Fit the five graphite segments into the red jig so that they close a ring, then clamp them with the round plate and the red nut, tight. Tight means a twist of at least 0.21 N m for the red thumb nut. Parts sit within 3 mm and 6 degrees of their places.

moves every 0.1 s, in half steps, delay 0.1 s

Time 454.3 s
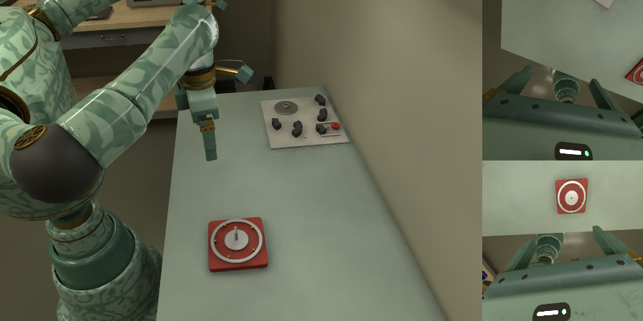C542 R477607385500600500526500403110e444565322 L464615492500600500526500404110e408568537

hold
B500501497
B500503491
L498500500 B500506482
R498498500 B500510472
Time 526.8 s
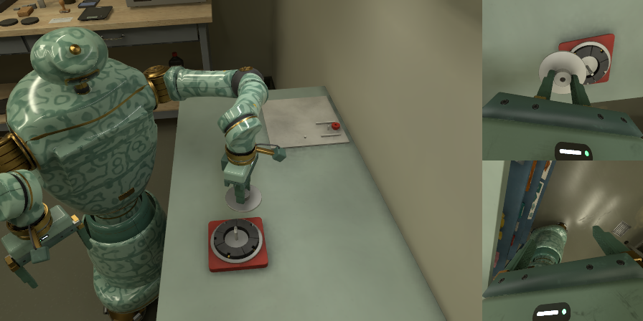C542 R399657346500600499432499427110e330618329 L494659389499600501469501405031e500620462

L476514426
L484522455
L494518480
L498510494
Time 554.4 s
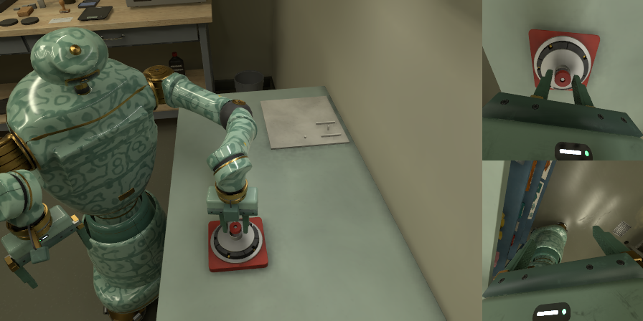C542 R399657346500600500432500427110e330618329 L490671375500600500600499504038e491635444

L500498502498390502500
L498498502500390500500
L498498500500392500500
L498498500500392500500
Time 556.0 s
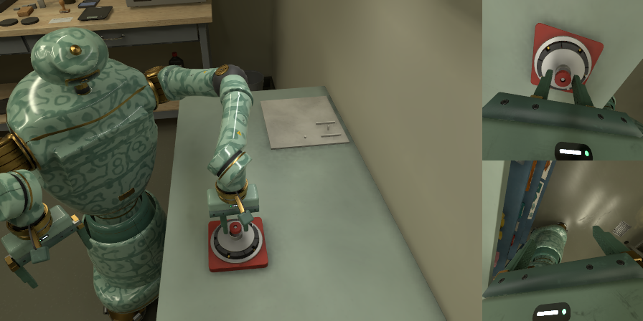C542 R399657346500600500432500427110e330618329 L490671375501600500403501476038e488610447

L500498500500400502500e500502502
L500500502500438502500
L500500502500478500500
hold
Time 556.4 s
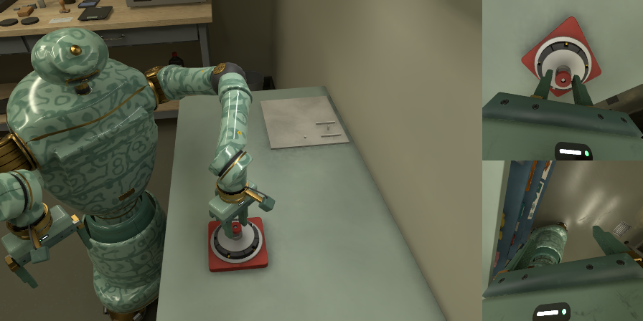C542 R399657346500600499432500427110e330618329 L490671375500600500432500426038e487608447

hold
hold
hold
L498498500500500500480
hold
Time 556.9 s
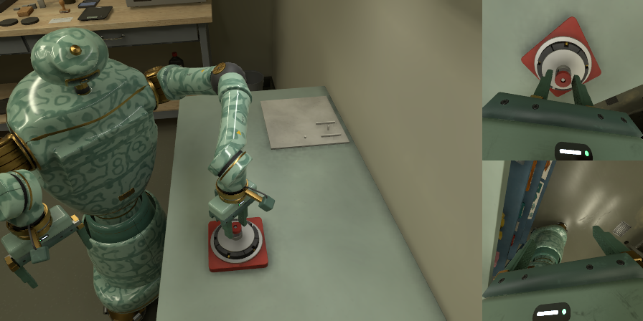C542 R399657346500600500432500427110e330618329 L490671375500600500432500426037e487608447

L500498502
hold
L500498502500524500500
L500498502500568500500
L500498502500598500500
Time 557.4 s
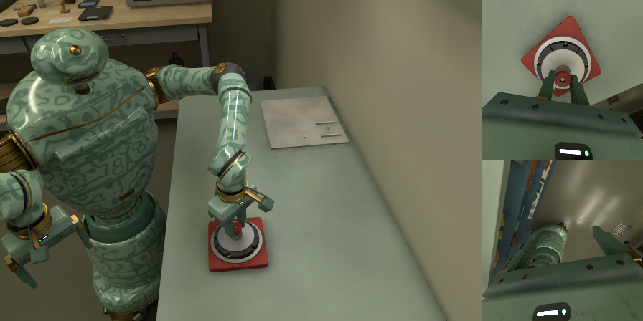C542 R399657346500600500432500427110e330618329 L490671375500600500427500432029e487609447

L500498502500608500500
L500498500500608500500
L500498500500608500500
L500498500498608500500
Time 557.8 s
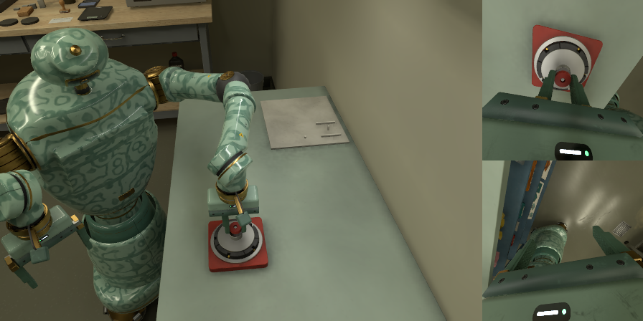C542 R399657346500600500432500427110e330618329 L490671375500600500400500503029e490616447

L500498502498608500500
L500498502500610498500
L500498500500610498500e502524500
L500498500500608500500
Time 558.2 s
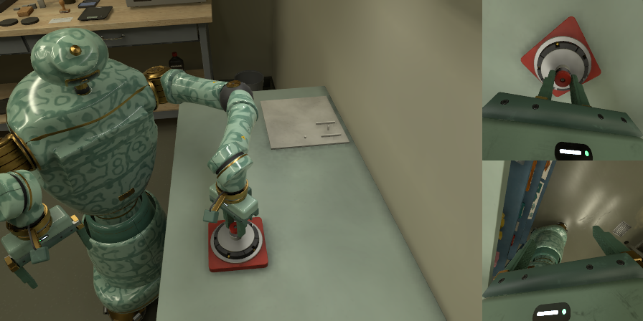C542 R399657346500600500432500427110e330618329 L490671375500600500434500575029e492623447

L500498500500608500500
L500496500498610498500
L500496502498610498500
L500496502500608500500
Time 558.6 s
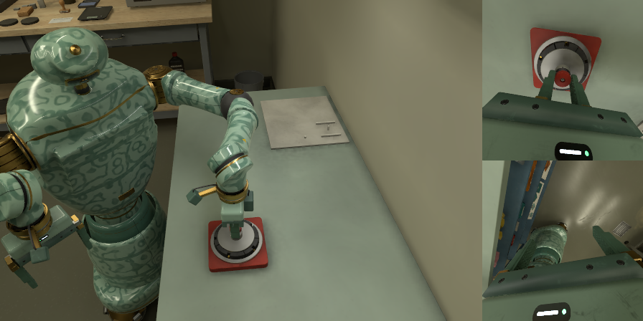C542 R399657346500600500432500427110e330618329 L490671375500600500512500599029e492629446

L500496502500608500500
L500496500498608500500
L500496500498610498500
L500496502498608498500
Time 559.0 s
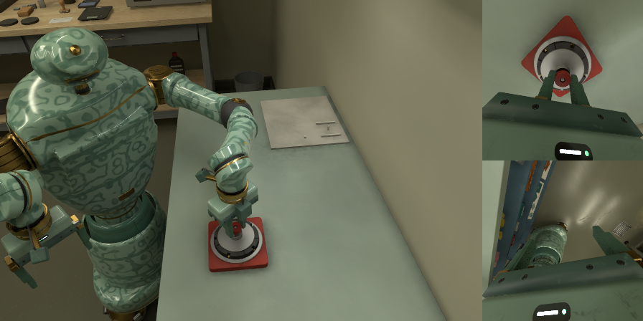C542 R399657346500600500432500427110e330618329 L490671375500600500581500559029e491635444

L500496502500608498500e496514496
L500496502500608498500e498500498
L500496502500610498500
L500496502500610498500
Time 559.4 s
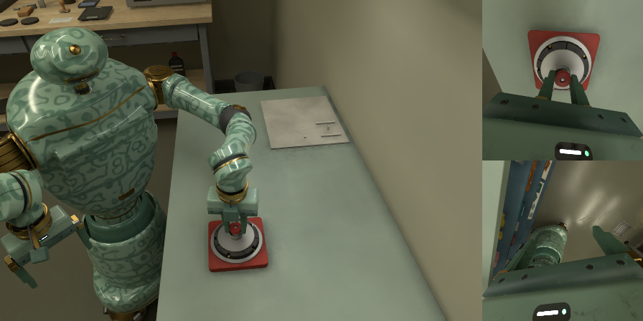C542 R399657346500600500432500427110e330618329 L490671375500600500598500481029e490639444

L502496502500610498500
L502496502500584498500
L502496502500540498500
hold
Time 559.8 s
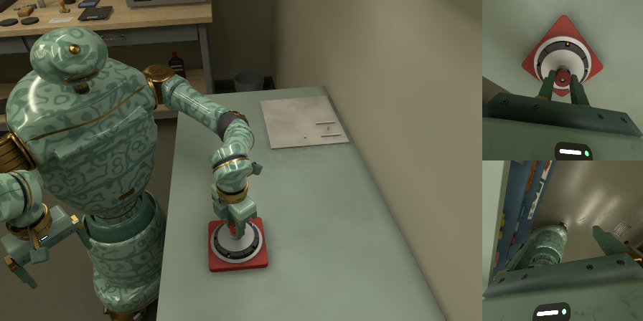C542 R399657346500600500432500427110e330618329 L490671375499600500558500419029e488643442

hold
L502496502500498498515
L502496502500498498509
hold
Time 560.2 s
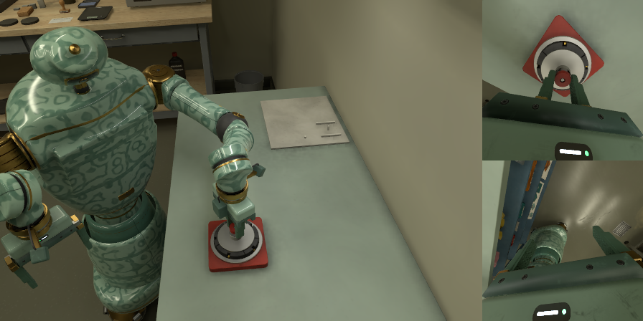C542 R399657346500600500432500427110e330618329 L490671375500600500554500416033e488643442

hold
L498498500500492500500
L498498500500454500500
L498500500498412500500
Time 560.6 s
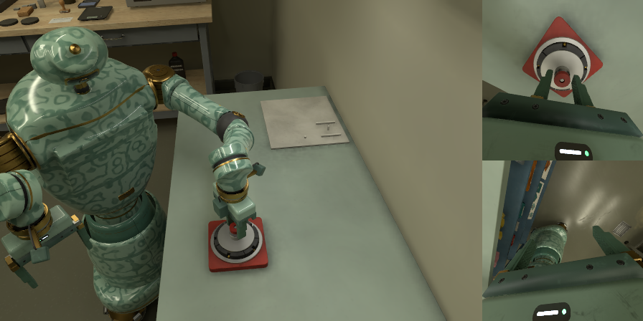C542 R399657346500600500432500427110e330618329 L490671375500600500556500417038e488643442

L498500500498394500500
L498498502500392502500
L498498502500392502500
L498498502498390500500
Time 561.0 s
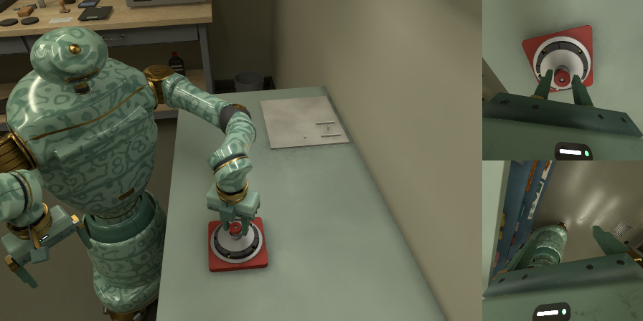C542 R399657346500600500432500427110e330618329 L490671375500600500597500476038e490637444

L500498502498390500500
L500498500500390502500
L498498500500390502500
L498498502500392500500
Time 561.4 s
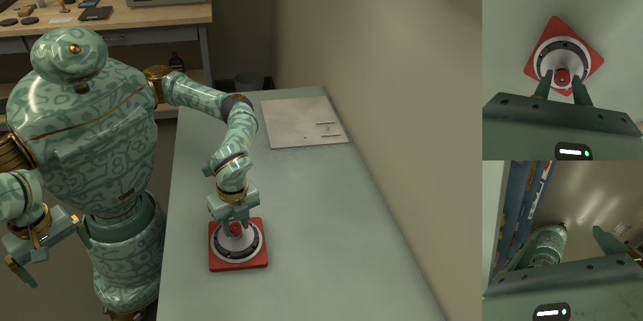C542 R399657346500600499432500427110e330618329 L490671375500600500583500556038e491630446

L500498502500390500500
L500498502500390500500
L500498500500392500500
L498498500500392500500
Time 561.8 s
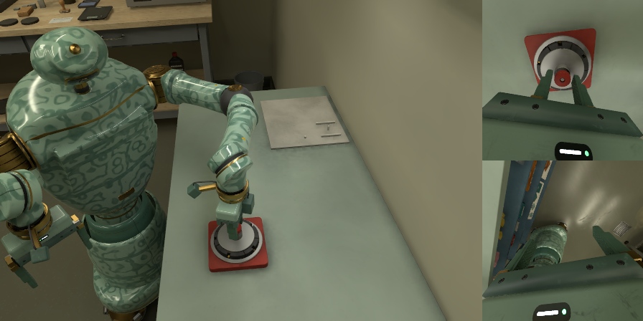C542 R399657346500600499432500427110e330618329 L490671375500600500514500599038e492624447

L498498502498392500500
L498498502498392500500
L498498502500390502500
L498498500500390502500
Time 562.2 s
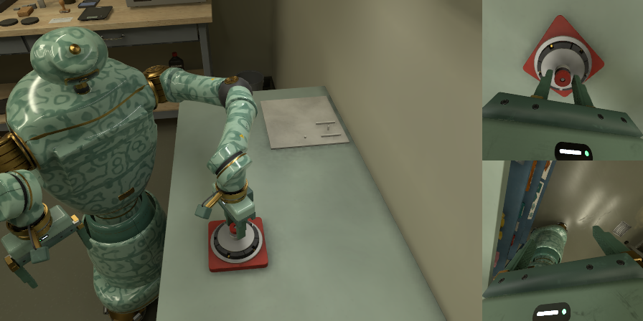C542 R399657346500600499432500427110e330618329 L490671375501600500436501577038e491618447

L500498500500390500500
L500498502500390500500e488466499
L500498502500392500500
L498498502500392500500
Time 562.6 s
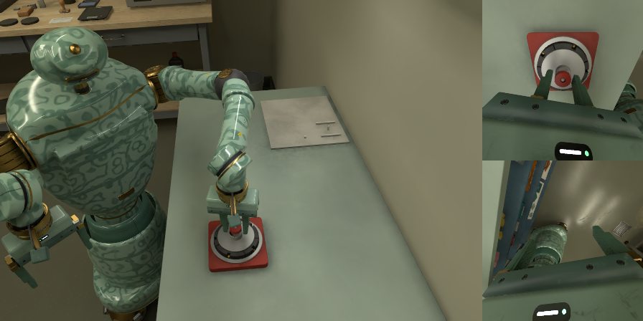C542 R399657346500600499432500427110e330618329 L490671375500600500400500504038e489612447

L498498500500390500500e492486501
L500498500498390500500e500498502
L500500502498392502500e502500500
L500498502500400502500e498496500
